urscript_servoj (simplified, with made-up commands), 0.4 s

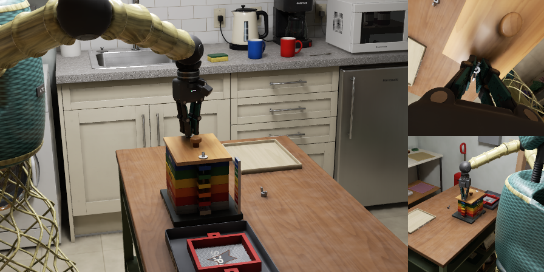R joints 114 31 63 113 105 70 -53, 655 -37 214, -1 0 -100, -80 -60 1, 12. Torso joints 680. Base. Camera 900 -1758 771, -11 94 -32, 99 11 -2
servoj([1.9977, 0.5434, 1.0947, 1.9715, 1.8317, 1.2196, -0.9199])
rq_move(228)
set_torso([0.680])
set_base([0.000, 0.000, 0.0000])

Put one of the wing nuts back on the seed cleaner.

servoj([2.0007, 0.5445, 1.0979, 1.9683, 1.8379, 1.2243, -0.9248])
rq_move(182)
set_base([0.000, 0.000, -0.0001])
